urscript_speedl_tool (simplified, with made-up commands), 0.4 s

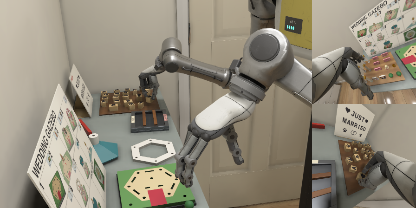R -54 546 1363, 0 100 0, -80 0 60, 9, tips 16 33 134, 17 68 136, 7 48 73, -11 43 65. L 85 379 574, 0 100 0, 91 0 41, 104, tips 9 10 133, 25 -112 135, 6 -113 135, -11 -113 131. Base. Camera 596, -2 39 92, 100 5 0

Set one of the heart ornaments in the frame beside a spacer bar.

right: speedl(in_tool([0.103, -0.051, -0.066, 0.00, -0.01, -0.40]), a=5)
right: rq_move(255)
right: set_thumb([0.000, 0.000, 0.000])
right: set_index([0.000, 0.000, 0.000])
right: set_middle([0.000, 0.001, -0.012])
right: set_ring([0.000, 0.004, -0.007])
left: speedl(in_tool([0.000, 0.000, 0.000, 0.00, 0.00, 0.00]), a=5)
left: rq_move(0)
left: set_thumb([0.000, 0.000, 0.000])
left: set_index([0.000, 0.000, 0.000])
left: set_middle([0.000, 0.000, 0.000])
left: set_ring([0.000, 0.000, 0.000])
set_base([0.000, 0.000, 0.000])
